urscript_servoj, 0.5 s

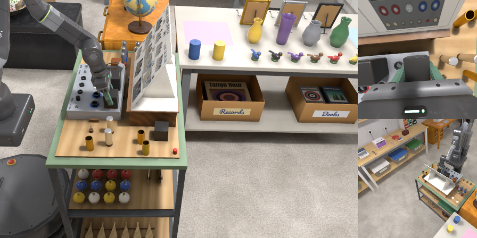R joints -11 31 102 -5 32 15, 533 17 109, 26 0 -97, 1 -100 0, 56. Torso joints 429. Base. Camera 713 -1134 1068, 7 73 -68, 100 -3 7
servoj([-0.1957, 0.5396, 1.7857, -0.0926, 0.5620, 0.2541])
rq_move(126)
set_torso([0.429])
set_base([0.000, 0.000, 0.0000])

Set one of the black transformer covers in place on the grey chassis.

servoj([-0.1941, 0.5518, 1.7876, -0.0899, 0.5485, 0.2424])
rq_move(91)
set_base([0.000, 0.000, -0.0001])
